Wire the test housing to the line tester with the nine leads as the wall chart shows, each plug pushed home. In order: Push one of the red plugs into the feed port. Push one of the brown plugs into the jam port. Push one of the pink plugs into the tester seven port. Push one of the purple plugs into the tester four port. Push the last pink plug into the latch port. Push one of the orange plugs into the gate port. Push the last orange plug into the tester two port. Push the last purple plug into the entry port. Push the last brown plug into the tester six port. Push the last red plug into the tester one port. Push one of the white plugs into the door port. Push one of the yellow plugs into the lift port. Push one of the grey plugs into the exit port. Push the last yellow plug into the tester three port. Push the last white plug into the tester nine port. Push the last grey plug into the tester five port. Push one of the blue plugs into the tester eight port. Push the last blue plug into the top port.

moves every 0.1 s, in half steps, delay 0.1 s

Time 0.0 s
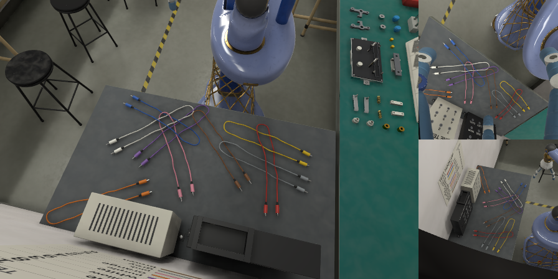C566 R471603408500600500600500491142t500418647i571541647m429541647e539549451

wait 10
R500494500
R500480500e500482500
R500464500e500464500
R500454500e500454500
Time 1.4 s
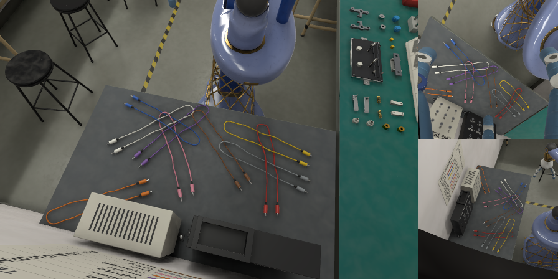C566 R471599408500600500600500491142t500418647i571541647m429541647e539546451

R500452500e500456500
R500458500e500458500
R500470500e500460500
hold
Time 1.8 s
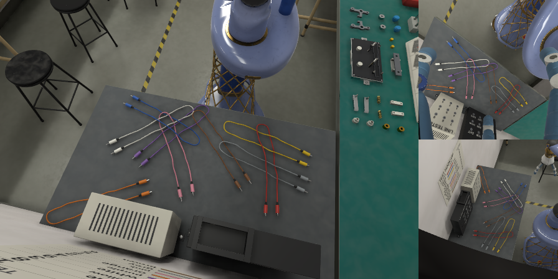C566 R471590408500600500600500491142t500418647i571541647m429541647e539539451

hold
R500498500
hold
hold
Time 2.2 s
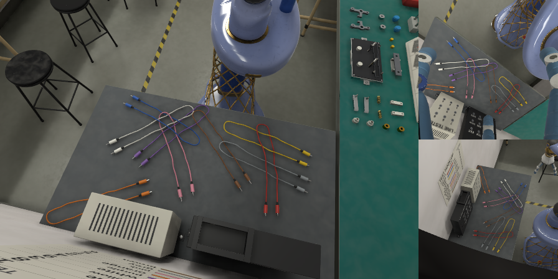C566 R471590408500600500600500491142t500418647i571541647m429541647e539536451

B501499499
B504492496
B509479489
B515465482
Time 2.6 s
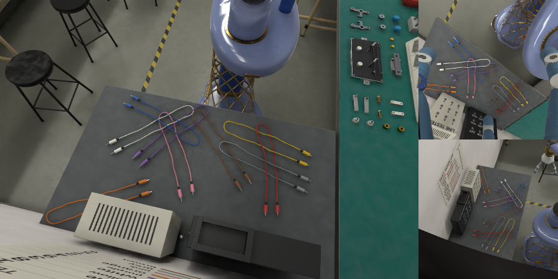C566 R467589408500600500599500489142t500418647i571541647m429541647e535536449

B520455477
B523450474
B523449473
B522451474
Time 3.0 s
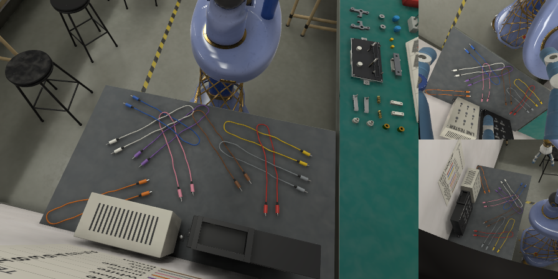C566 R445590406500600500599500483142t500418647i571541647m429541647e519536444

B519458478
B514469484
B508483491
hold
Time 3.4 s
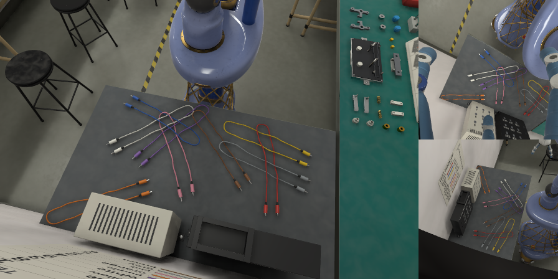C566 R425590406501600500597499477142t500418647i571541647m429541647e500536439

hold
hold
hold
hold
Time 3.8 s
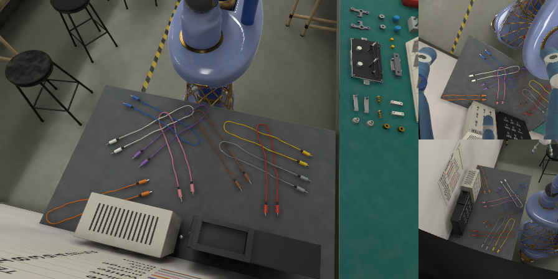C566 R425590406501600500597500477142t500418647i571541647m429541647e498536439

hold
hold
hold
R499512486503500498500t500505500i495497500m505497500
R497526472506498495500t500511500i491495500m509495500
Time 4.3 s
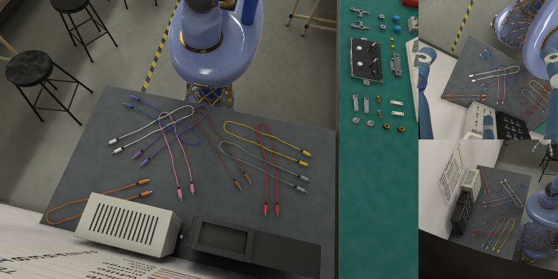C566 R425590406501600500597500477142t500418647i571541647m429541647e499536439

R495536462511496495500t500512500i490494500m510494500
R495540456512496493500t500510500i491495500m509495500
R496546451514496495500t500507500i491495500m509495500
R497550448515496497500t500505500i491495500m509495500
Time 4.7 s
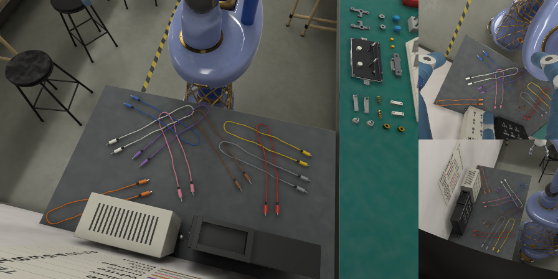C566 R424597399505600507598497479122t500431647i560534647m440534647e494535431

R496552446515496497500t500505500i491495500m509495500
R496550446516496498500t500506500i491495500m509495500
R497550445516494501500t500507500i491495500m509495500
R500550446515494504500t500508500i490494500m510494500
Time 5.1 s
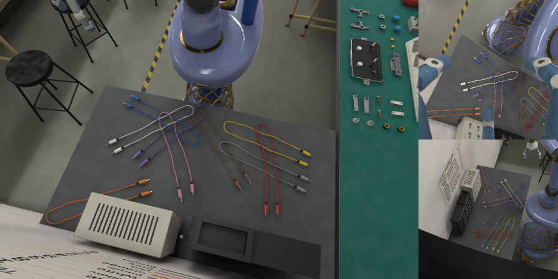C566 R423608388507598520598496482101t500438647i549528647m451529647e488535417

R503550446515492507500t500508500i490494498m510494498
R504550445513492508500t500508500i490494494m510494494
R510550443511490509500t500508499i490494489m510494489
R516548444510490510500t500508500i489494488m511494488
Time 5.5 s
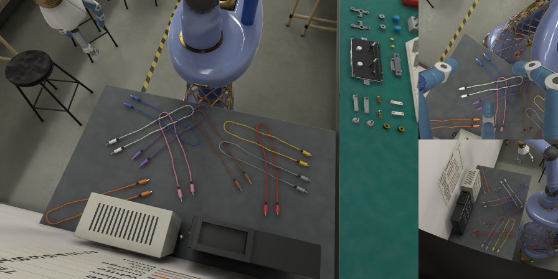C566 R423618376502595531599502487076t500448647i537521645m463521645e484538405

R520548443508488511500t500511494i490494491m510495491
R523548444505488511500t500512490i491495496m509495496
R525548442504488512500t500512487i492495498m508495498
R525546442502486513500t500511491i491495500m509494500
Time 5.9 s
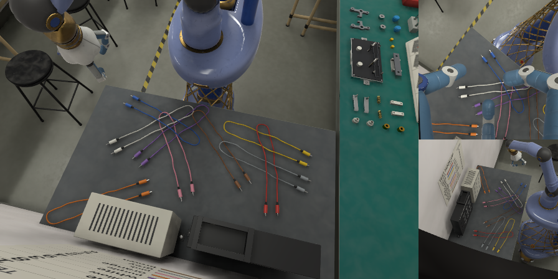C566 R427629364492592538599510496048t500461642i524514633m476515633e484541395

R528546443501486514500t500509495i495497500m504497500
R529546442499486513500t500507499i496498500m504497500
R529548442499486513500t500505500
R528548443497486512500t500504500i498499500m502499500
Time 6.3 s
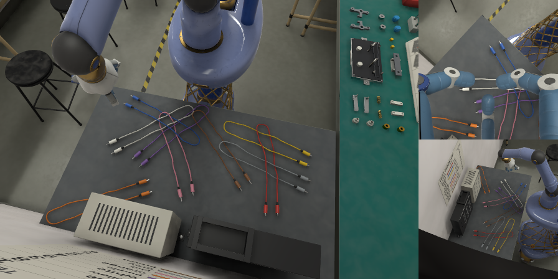C566 R432639352479590539598520506028t500473633i517510633m482510633e486545386

R529546442495486514500t500506500
R532546442492486513500t500506500
R530548443492488513500t500501499i499499499m501500499
R529548442491488511500t500502498i496497497m505498497
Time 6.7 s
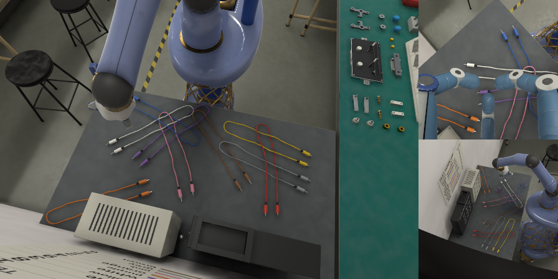C566 R437649339467588534594530515021t500480633i515509633m484509633e490549377

R529548442488488511500t500502500i501500500m501500500
R528548443488488511500i501501501m499500501
R528548443485488511500t500501501e534530465
R526548441485490511500
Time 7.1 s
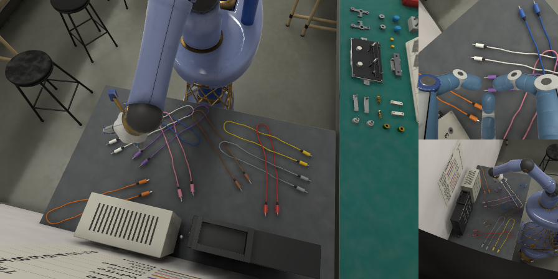C566 R443660326456586525590539521018t500482632i515508632m486508632e495556369

R525548442484492509500
R522550442482494506500
R519550441481496504500
R519550441481498504500
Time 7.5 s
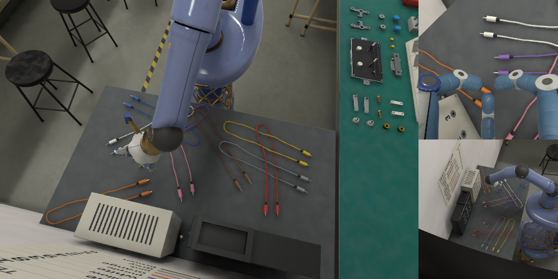C566 R448671312450585513585547521019t500482633i515509633m485508633e501563361

R519550441480498503500
R519552441481498501500
R515552449483498500500
R509552459484498499500
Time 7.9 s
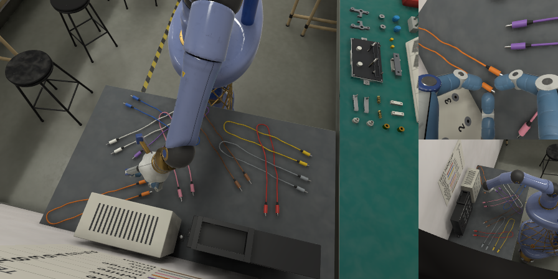C566 R452682299447585501584552516019t500482633i515509633m485508633e505573354

R508546470489498498500
R505542476492498499500
R501538484
R500532490
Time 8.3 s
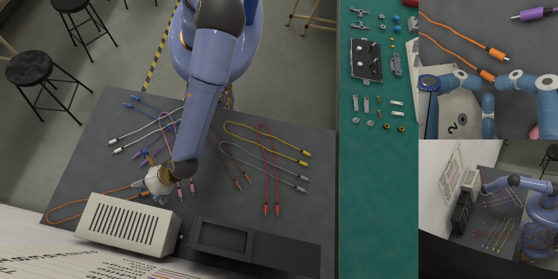C566 R454692291448585494584553513019t500482633i515509633m485508633e507582349

R499518496
hold
hold
hold
hold
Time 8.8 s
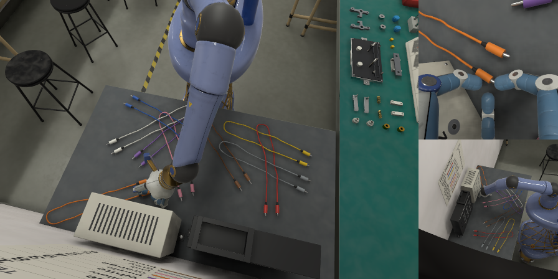C566 R454697290448585492584553513019t500482633i515509633m485508633e507585347

R497500500
R493500500498498501500
R490500500500496503500
R489500498500496503500
R488500497500496503500
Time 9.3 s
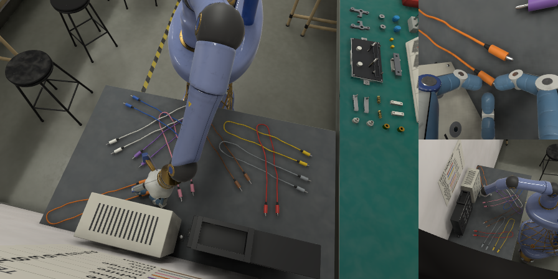C566 R453697290447584491583554514019t500482633i515509633m485508633e507585347

R489500498
R490502500498498501500
R492506499498496501500
R492508499
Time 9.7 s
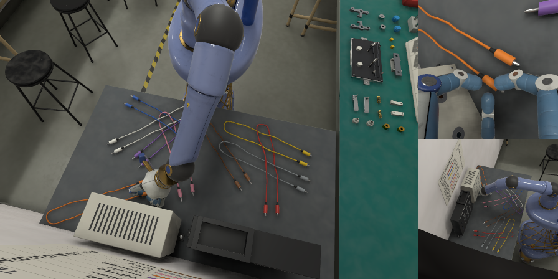C566 R450697289446583489582555516019t500482633i515509633m485508633e507586347

R492508499500498503500
R494508499
R497510500
R500510500
